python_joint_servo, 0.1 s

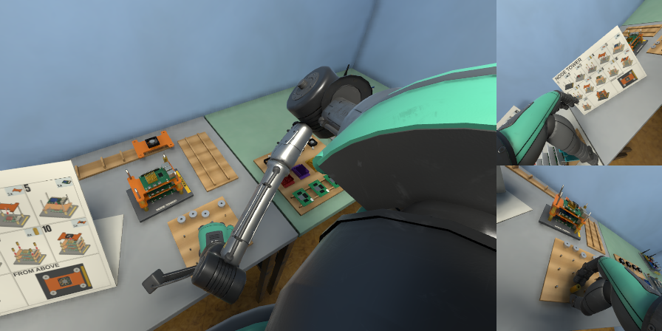R joints 72 45 -126 133 15 -100 141, 282 -170 33, 6 -4 -100, 82 -56 7, 23, tips 15 28 124, 23 66 125, 7 66 125, -10 40 66, -22 39 60. L joints 54 109 -49 122 110 -51 -14, 383 372 313, 0 0 -100, -88 48 0, 96, tips 15 12 123, 21 -106 124, 4 -106 125, -13 -107 122, -28 -104 102. Torso joints 337. Base. Head -46 46. Camera 74 -58 593, 45 -50 -74, -72 -70 3
right.servo_j([1.249, 0.778, -2.194, 2.322, 0.259, -1.738, 2.462])
right.gripper.move(0.023)
right.move_thumb(0.015, 0.028, 0.124)
right.move_index(0.023, 0.066, 0.125)
right.move_middle(0.007, 0.066, 0.125)
right.move_ring(-0.010, 0.040, 0.066)
right.move_little(-0.022, 0.039, 0.060)
left.servo_j([0.943, 1.900, -0.863, 2.135, 1.923, -0.886, -0.248])
left.gripper.move(0.096)
left.move_thumb(0.015, 0.012, 0.123)
left.move_index(0.021, -0.106, 0.124)
left.move_middle(0.004, -0.106, 0.125)
left.move_ring(-0.013, -0.107, 0.122)
left.move_little(-0.028, -0.104, 0.102)
torso.move(0.337)
base.move(0.000, 0.000, 0.000)
head.move(-0.799, 0.804)

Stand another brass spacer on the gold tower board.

right.servo_j([1.249, 0.779, -2.195, 2.321, 0.257, -1.736, 2.462])
right.gripper.move(0.020)
right.move_thumb(0.015, 0.031, 0.124)
right.move_index(0.023, 0.064, 0.125)
right.move_middle(0.006, 0.064, 0.125)
right.move_ring(-0.010, 0.041, 0.066)
right.move_little(-0.021, 0.039, 0.059)
